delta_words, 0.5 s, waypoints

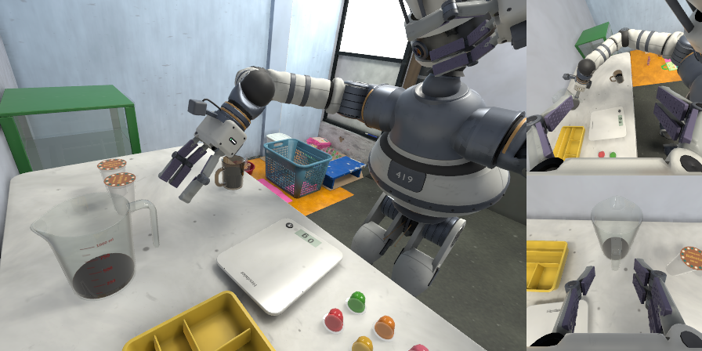R -135 260 437, -56 71 -43, -61 0 79, 63. L 246 9 463, -66 53 53, 73 30 62, 120. Camera 416, 3 47 88, 100 -7 0

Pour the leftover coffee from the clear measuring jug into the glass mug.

R left 36 down 43 near 26 cw 1 close 15 L right 0
